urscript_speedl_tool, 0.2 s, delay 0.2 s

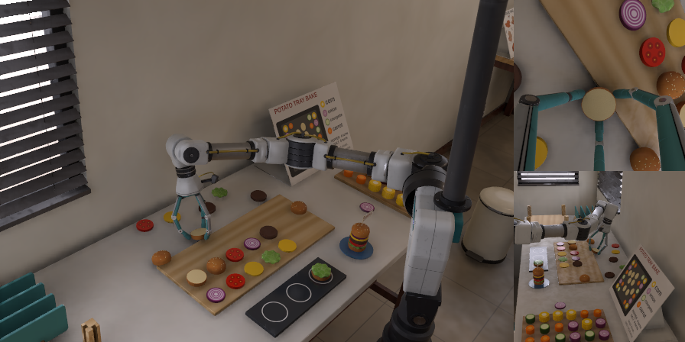R -84 1093 1301, 24 95 -22, -29 -14 -95, 53, tips 0 -34 199, 28 16 199, -28 16 199. Base. Camera 1113, 5 54 84, 100 -9 0

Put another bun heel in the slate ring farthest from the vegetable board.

speedl(in_tool([0.007, 0.003, -0.037, 0.24, -0.47, 0.00]), a=5)
rq_move(199)
set_thumb([0.000, 0.000, 0.000])
set_index([0.000, 0.000, 0.000])
set_middle([0.000, 0.000, 0.000])
set_base([0.000, 0.000, 0.00])
